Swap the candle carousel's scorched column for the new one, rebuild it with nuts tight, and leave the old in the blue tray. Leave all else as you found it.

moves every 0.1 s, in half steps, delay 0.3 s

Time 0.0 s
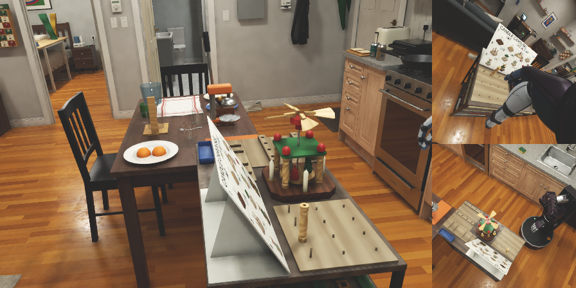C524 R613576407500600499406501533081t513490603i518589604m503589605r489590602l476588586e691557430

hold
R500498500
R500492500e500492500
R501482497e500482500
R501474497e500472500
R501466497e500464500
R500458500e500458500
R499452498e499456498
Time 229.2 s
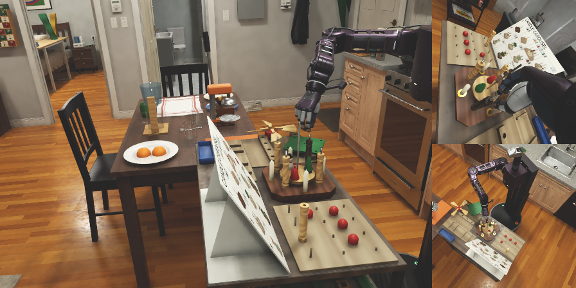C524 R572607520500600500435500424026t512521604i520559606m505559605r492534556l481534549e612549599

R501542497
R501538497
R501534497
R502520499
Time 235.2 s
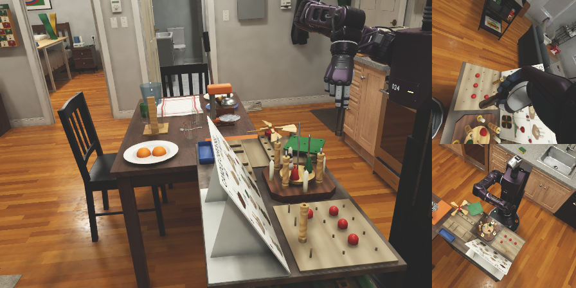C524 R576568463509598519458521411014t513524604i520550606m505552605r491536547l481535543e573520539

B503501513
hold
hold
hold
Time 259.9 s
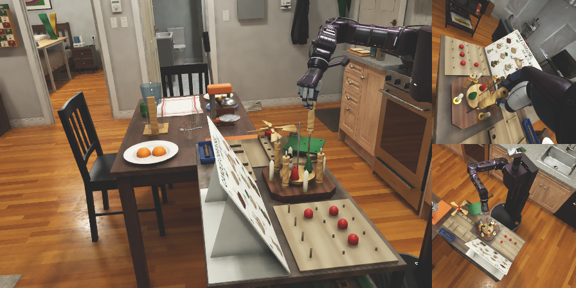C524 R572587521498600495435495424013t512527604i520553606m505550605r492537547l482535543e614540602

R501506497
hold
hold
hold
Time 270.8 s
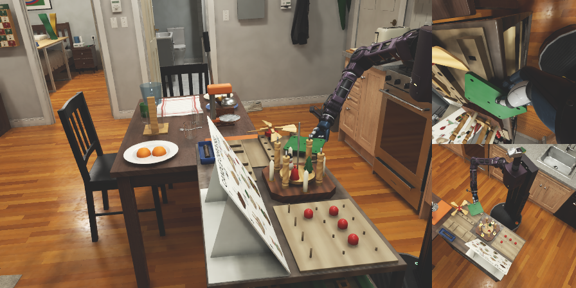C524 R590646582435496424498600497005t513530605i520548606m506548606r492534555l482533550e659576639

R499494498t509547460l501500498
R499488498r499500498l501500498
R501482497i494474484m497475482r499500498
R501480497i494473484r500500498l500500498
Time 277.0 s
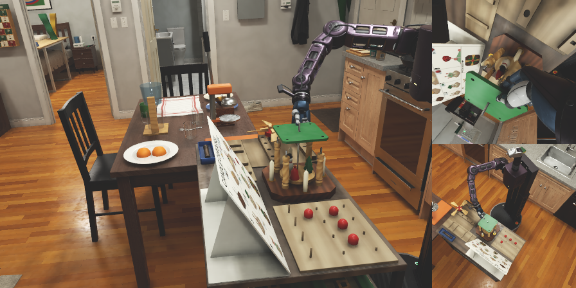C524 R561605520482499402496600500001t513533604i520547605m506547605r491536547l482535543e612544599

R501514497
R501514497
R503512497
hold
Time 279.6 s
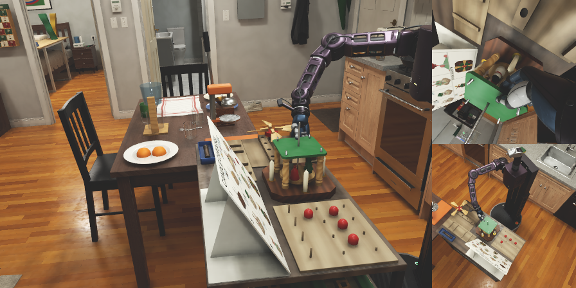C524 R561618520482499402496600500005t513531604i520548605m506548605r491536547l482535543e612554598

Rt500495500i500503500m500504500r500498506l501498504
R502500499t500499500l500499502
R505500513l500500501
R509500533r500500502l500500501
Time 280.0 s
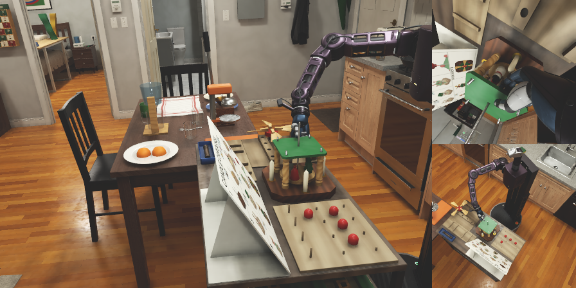C524 R561618520482499402496600500020t513523604i520556605m506556605r491534549l482534545e612554598

R511496549
R516494554501502497500r500500502l501500501
R533472545509518494500l501500501
R557448529517536489500l500500501
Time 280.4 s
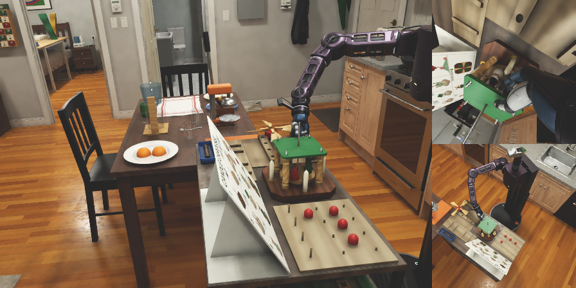C524 R562618523481499402496600500020t513523604i520555605m506556605r491534553l482533547e613554601

R566434514519552484500l500500501
R559440508515560479500l500500502
R540454503507564475500e513416479
R520468501498564473500
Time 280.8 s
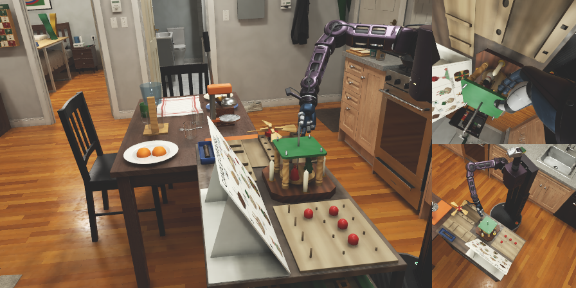C524 R569611533466508406502600507020t513523604i520555605m506556605r491534555l482533548e617544609

R507478497491564473500
R502482495489566472500
R501482493487566473500
R499482492488566475500
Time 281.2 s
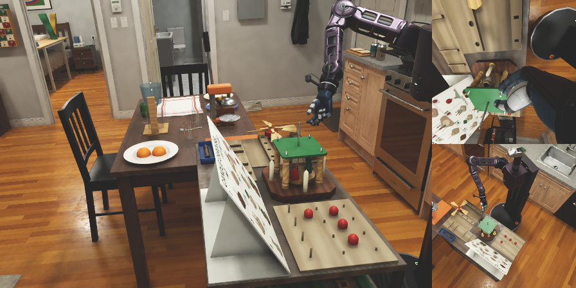C524 R575603535431519430523597504020t513523604i520555605m506556605r491534555l482533550e620526607

R496482491488566475500e491490471
R494482491488564475500e489502479
R494482491488564475500e487516488
R495482493488564475500e487514484
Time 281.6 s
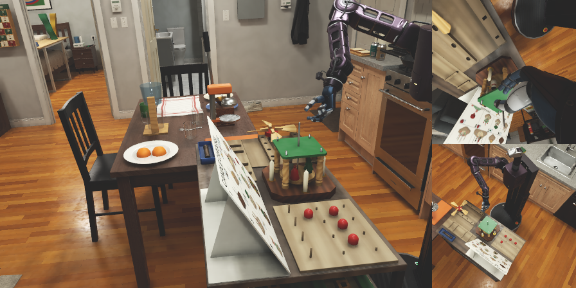C524 R574600535411530466538591481020t513523604i520555605m506556605r491534555l482533550e619522602

R495482493486564476500
R493480492486566476500
R493480492487566473500
R491480493487566473500
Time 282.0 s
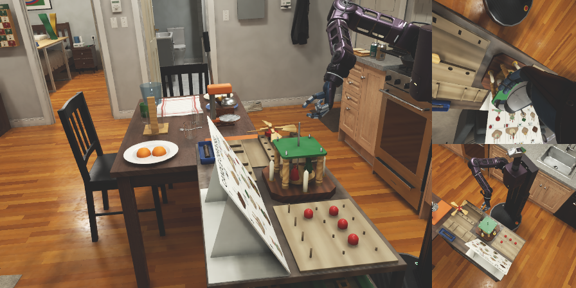C524 R573597536411545504539581456020t513523604i520555605m506556605r491534555l482533550e617524598

R490480496488564475500
R488482498488566475500
R490482497488566475500
R490482496486564476500e492502475
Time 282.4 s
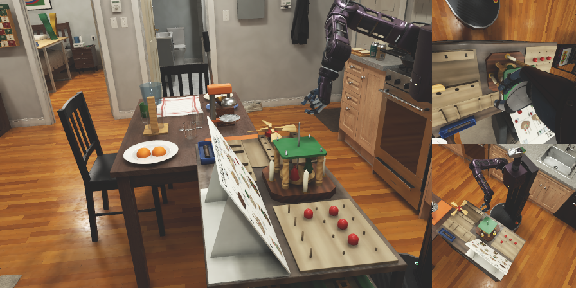C524 R572593536431562536527569433020t513523604i520555605m506556605r491534555l482533550e615523592

R488482498486564476500e493500477
R487482501488564475500e495498476
R487482501488566475500e495502478
R487482501488564477500
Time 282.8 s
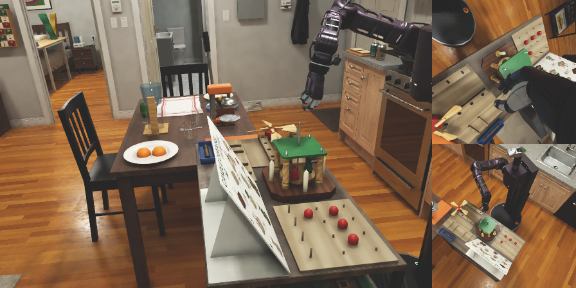C524 R571591536461575553508560421020t513523604i520555605m506556605r491534555l482533550e613524587

R490484502489558479500
R493488503490550480500
R496492502493532488500
hold
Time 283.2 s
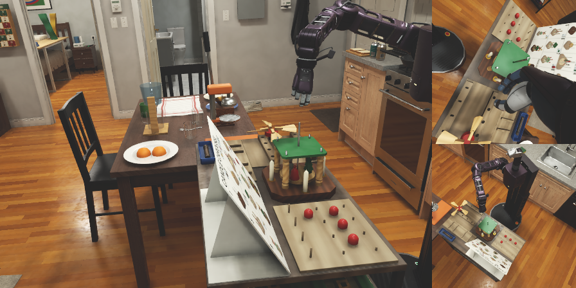C524 R569587537500584555480554418020t513523604i520555605m506556605r491534555l482533550e612524582

hold
hold
B500502503
B502509513
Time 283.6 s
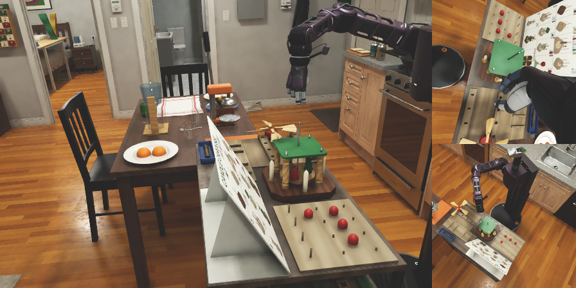C524 R569586537521585548466552422020t513523604i520555605m506556605r491534555l482533550e611526582

B505520530
R498502490502500499500 B508532546
B509541559
B510546566
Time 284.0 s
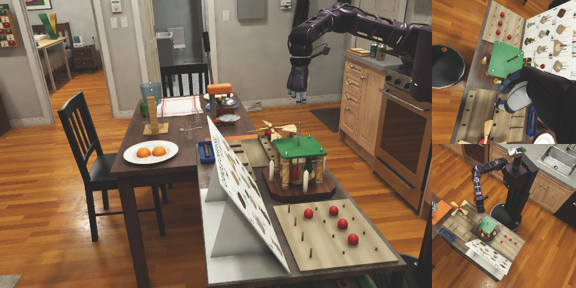C524 R568585533520585548468552421020t513523604i520555605m506556605r491534555l482533550e610526579

B510547569
B509544565
R504496505 B507537555
B506527540
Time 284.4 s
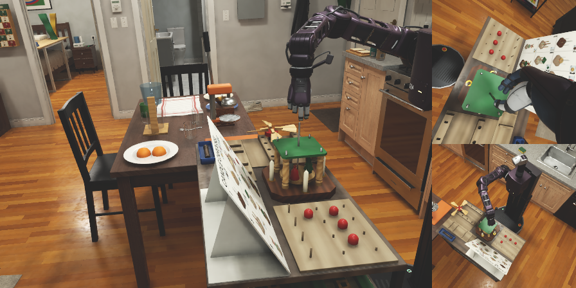C524 R561586500513585551480553418020t513523604i520555605m506556605r491534555l482533550e595527551

B504516522
hold
hold
hold
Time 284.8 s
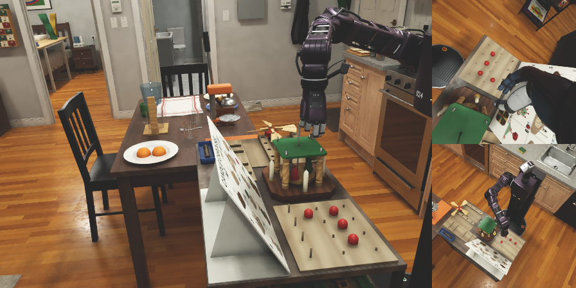C524 R560586463504585553494553416020t513523604i520555605m506556605r491534555l482533550e586526522

hold
hold
hold
hold
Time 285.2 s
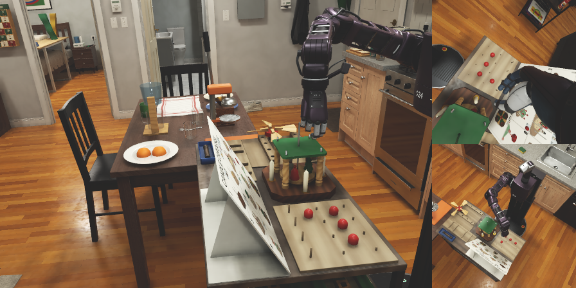C524 R560585463504585553494553415020t513523604i520555605m506556605r491534555l482533550e585526519

hold
R512516497496504502500t500494500i500506500m500506500
R523538493490510502500t500493500i500507500
R536562488482518503500
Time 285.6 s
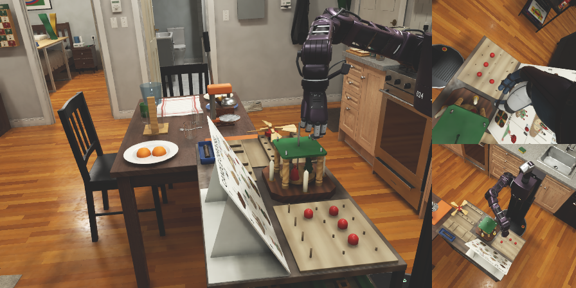C524 R560586463504585553495553415020t513523604i520555605m506556605r491534555l482533550e585526519

R544578486478524505500
R552590485474526506500m500501500e492516523
R552594485474526506500
R544596486474522506500e488546518
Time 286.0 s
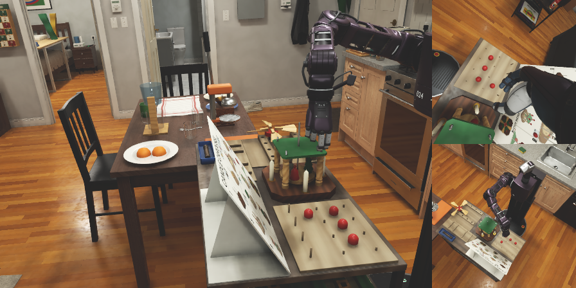C524 R565595461507589545486546412032t513517604i520562605m506562605r491534555l482533550e584528522

R537600489474516506500e482582525
R523600493476510505500e483606533
R512596497479504506500e489608532
R504578500483502507500
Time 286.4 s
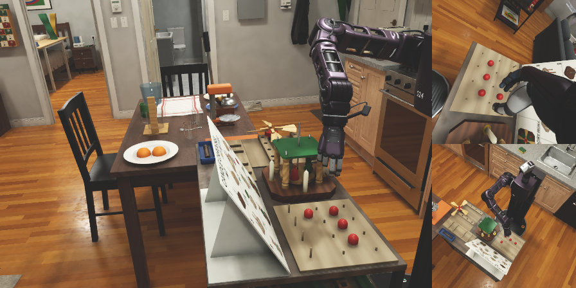C524 R574615458509596528469529409034t513516604i520562605m506562605r491534555l482533550e582534526

R502554499489500505500
R502528499494500502500
hold
hold
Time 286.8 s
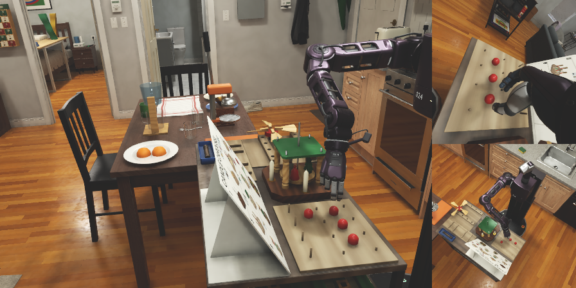C524 R576632457506599515465516408034t513516604i520562605m506562605r491534555l482533550e579554532

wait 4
R499500498
hold
hold
hold
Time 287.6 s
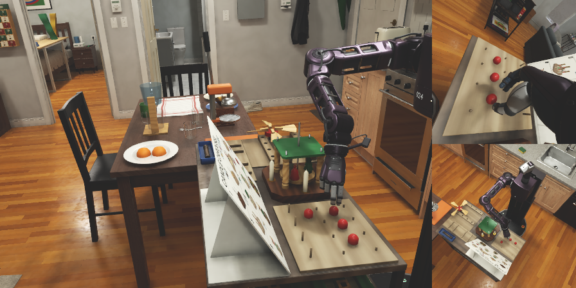C524 R576635457505599513465514407034t513516604i520562605m506562605r491534555l482533550e580557533

R500514500
R499530503
R499540503
R498540501
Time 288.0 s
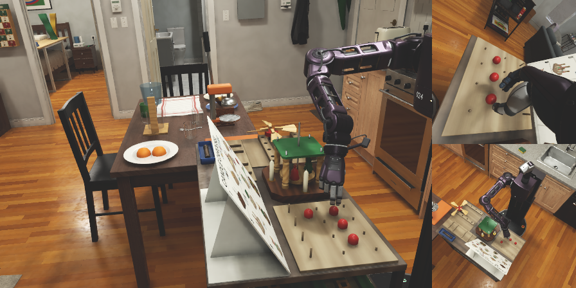C524 R576635457505599513465514407034t513516604i520562605m506562605r491534555l482533550e580557533

R500536500e507540508
R502528499e508540510
R502516499e506524509
Re502506504
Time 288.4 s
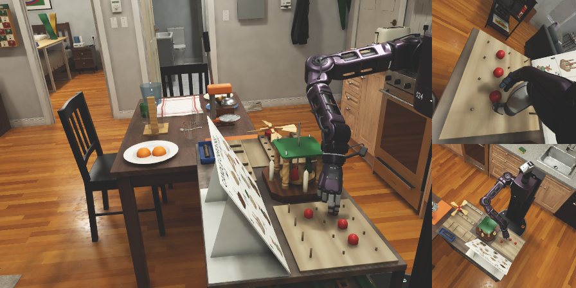C524 R575643458505599513466515407034t513516604i520562605m506562605r491534555l482533550e580562532

R502500499
hold
hold
Rt500505500i500495500m500495500
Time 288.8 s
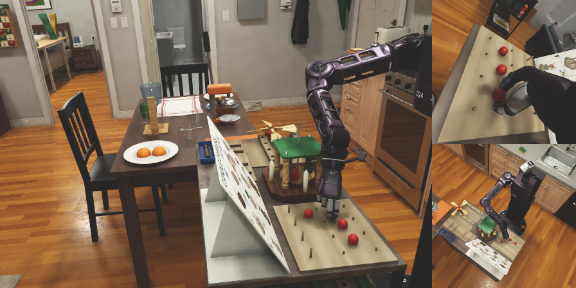C524 R575646458505599513465514407034t513516604i520562605m506562605r491534555l482533550e581568533

hold
Rt500505500i500495500m500495500
Rt500504500i500495500m500495500
Rt500504500i500495500m500495500
Rt500499500i500499500m500495500
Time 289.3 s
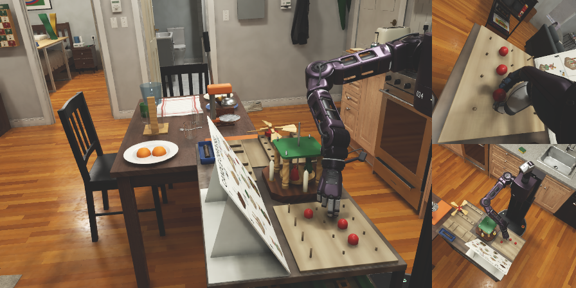C524 R575646458505599513465514407027t513519604i520559605m506559605r491534555l482533550e581568533

Rt500503499i500499499m500499499
Rt500508498i499497499m500498498r500500499l500500499
Rt501513497i499495499m499497498r500500497l501500498
Rt500509498i499496499
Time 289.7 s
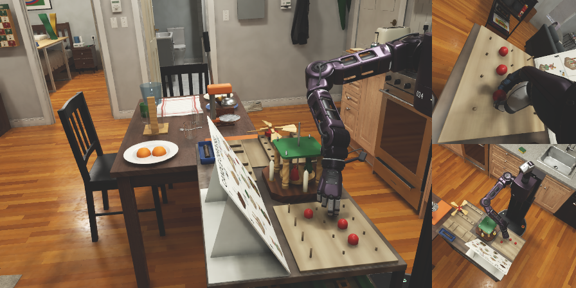C524 R575646458505599513465514407021t513521605i520555606m506555606r491534555l482533550e581568533

Ri499495499l501500498
R501496497r500500498l501500498
R501478497m500495499r500500498
R501454497502498499500t501508498r500500498l500500498
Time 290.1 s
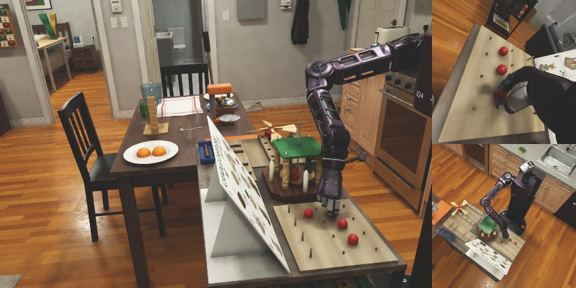C524 R575646458505599513465514407020t513523604i520555605m505555605r491534553l482533548e581568533

R502426499506494500500t501509498r500500498l500500498
R504404498512488497500r500500498
R503390497514486497500t501510498m500495498r500501498l500501498
R504388498516484496500t501511497i500494498r500501498
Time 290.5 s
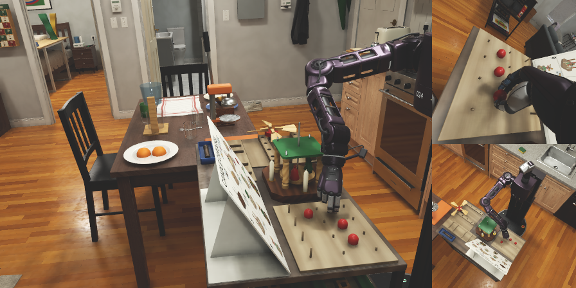C524 R575642458505599514466515407019t513523604i520555605m505555605r492534551l483533546e581565534

R506388510514478497500e503420503
R511394528511470495500r500501499l500501499e507428523
R517414558503458497500r500501499
R523440583497446497500
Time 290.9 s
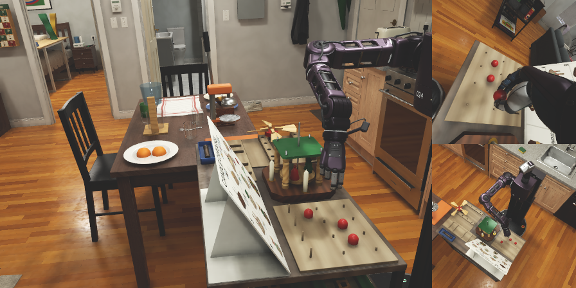C524 R575624458506598521473522406019t513523604i520555605m505555605r492534549l482534544e580549533

R526464606492440497500
R525482611488438496500
R507502603483436494500
R488516587479436491500
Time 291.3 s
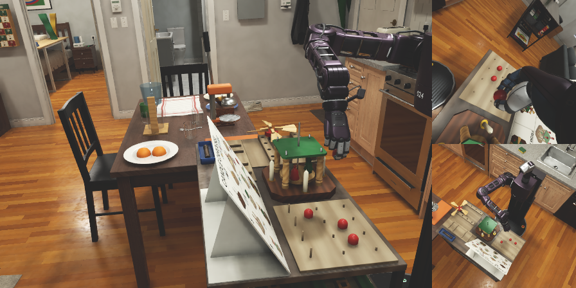C524 R578603468500597525501525403018t513523604i521554605m505555605r492535548l482535543e581539544

R471526557480450489500
R467528526483468490500
R477518507491484495500e501520502
Re499502498
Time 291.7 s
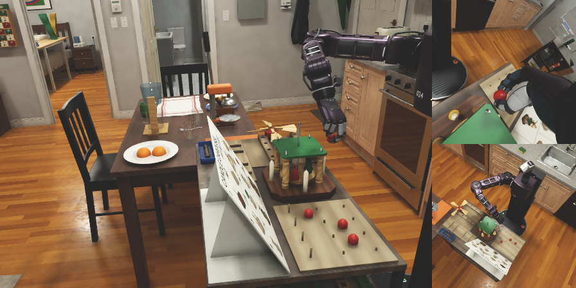C524 R580602487494599514538516409018t513523604i521554605m505555605r492535547l482535543e587547565

hold
R504500498
hold
hold
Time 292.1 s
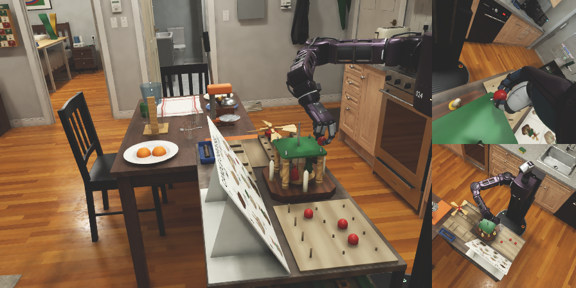C524 R574606492498600503557504418018t513523604i520554605m505555605r492535547l482535543e588553567

hold
hold
R502504499
R502508499
R502512499
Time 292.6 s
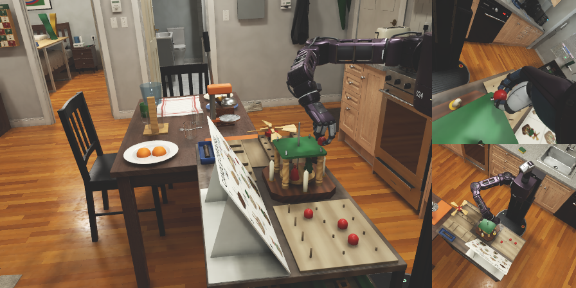C524 R574606492497600504557504418018t513523604i520554605m505555605r492535547l482535543e588553567

R502510499
R502510499
R502508499t500510497m500494497r500501499
R502506499
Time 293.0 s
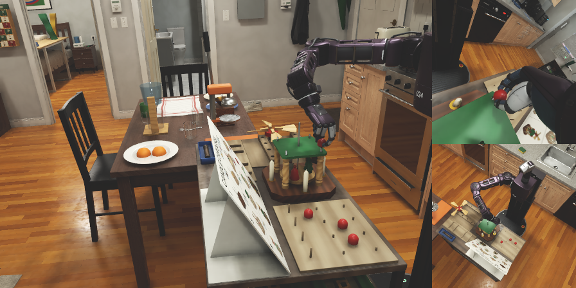C524 R574608492497600504557505418018t513523604i520554605m505555605r492535547l482535543e588554567

hold
hold
hold
R501504497
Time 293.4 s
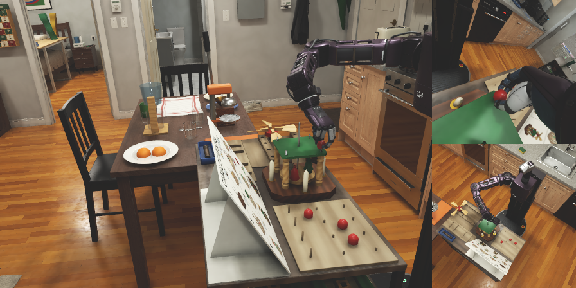C524 R574610493497600504557504418018t513523604i520554605m505554605r492536547l482535543e588555567

R501510497
hold
hold
hold
Rt500508498i499496499m500496499
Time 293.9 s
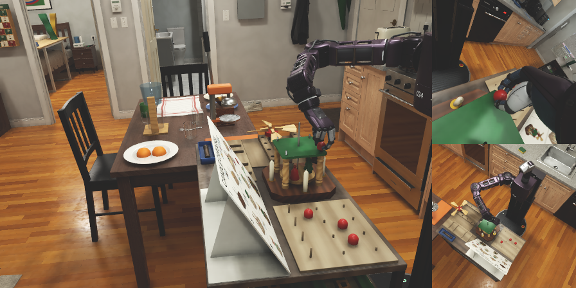C524 R574611493498600504557504418018t513523604i520554605m505555605r492536547l482535543e588555567

Rt500503500i500499500m500499500
Rt500499500i500501500m500501500
Rt500497500i500503500m500503500
Rt500495500i500505500m500505500
Rt500494500i500508500m500506500r500499503l500500501
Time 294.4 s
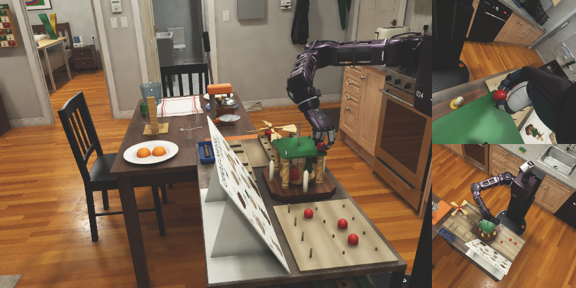C524 R574611493497600504557505418020t513522604i521554605m505555605r492536547l482535543e588555567

Rt500496500i500506500l500498505
R504500498i499503500r500498506l500499504
R504500498500498500500l500499502
R501498497503484501500r500500503l501500501
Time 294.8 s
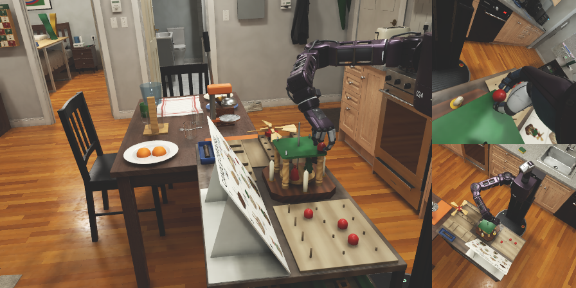C524 R574611493497600504557505418031t513517604i521561605m505561605r492535548l482535544e588555567

R501496497506466504500r500500503l500500501
R505498496511432511500r500500502l500500502e474466448
R507500495514402518500
R506500498512386523500r500500501l501499502
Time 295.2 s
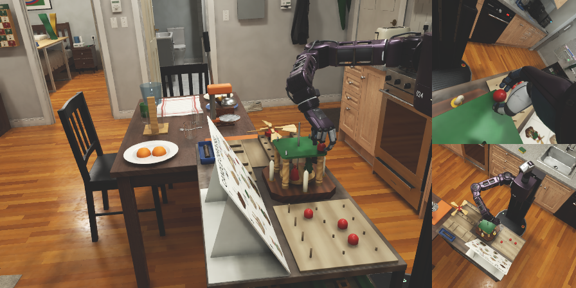C524 R574611493497600504562506422034t512516604i520562605m505562605r492534553l482533547e587556566

R506500500509384522500
R506498504505384517500e495364409
R504498505502384510500e504358410
R498496505502386504500e511406426
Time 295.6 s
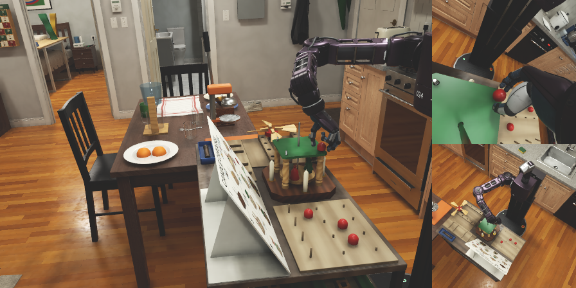C524 R574611492483598505593518468034t512516604i520562605m505562605r492534555l482533549e583551554

R501500502501386497500e506462452
R497500503502402499500
R499500503500424500500e502492484
R502500499500456500500
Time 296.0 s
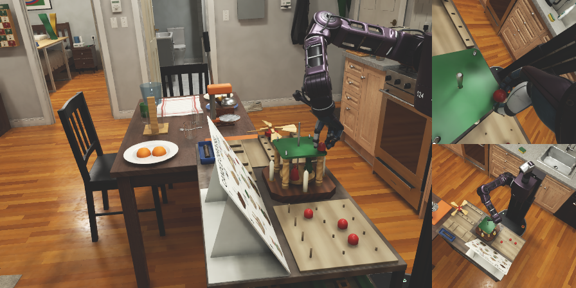C524 R575611493477596488585526545034t512516604i520562605m505562605r492534555l482532550e583530539

R503500497500482500500
R503500497
hold
hold
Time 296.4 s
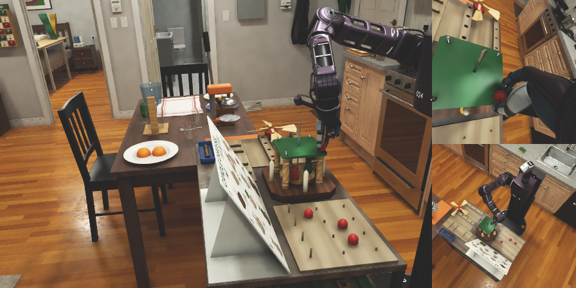C524 R574611493487597477549526583034t512516604i520562605m505562605r492534555l482532550e584527535

Rt500504500i500496500m500495500
hold
Rt500504500i500496500m500495500
Rt500504500i500496500m500495500
Ri500496500m500495500
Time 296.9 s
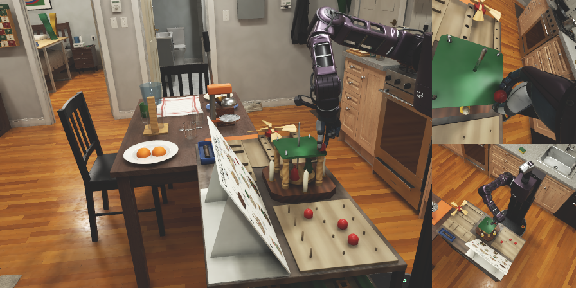C524 R574611493487597477547526584030t513518604i520560605m505560605r492534555l482532550e584527535

Rt500503500i500496500m501500500
Rt500499500
Rt500504499i500499499m500497498
R501500497500512500500t501509498i499497499m499493498r500500498l500501498
R503500497500534500500l500500498
R503500497500566500500m500495499r500500497e499504507
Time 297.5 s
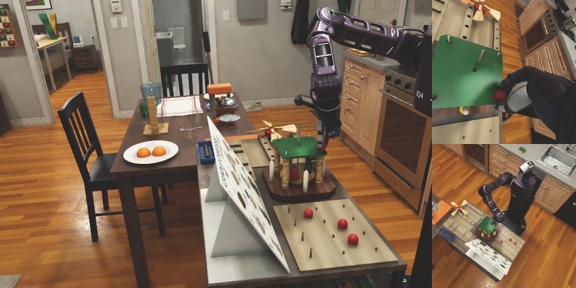C524 R574611493487597477548526584023t513521604i520556606m506557606r492534555l482532550e584527535

R504500494500598500500l501500498
R504500494499618503500i500497499m500495498r500500498e501502523
R501500493499624503500t501509498i500496499m500494498r500500498l501501498
R500500494498628501500t502510498i500495499m500494498r500500498l500500498e501518551
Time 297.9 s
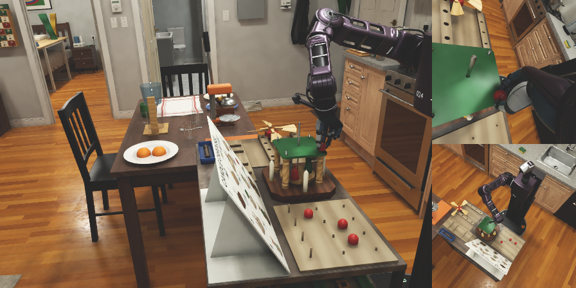C524 R575611493483597481566526571021t513522604i519555605m505556605r492534553l482533548e583528536

R500500494498626501500r500500498l500500498e503522561
R498500496498626501500r500500498l500500498e507520564
R498502496498626501500t503510498m500493498r500500498
R497502497498628501500l500501499e515494548
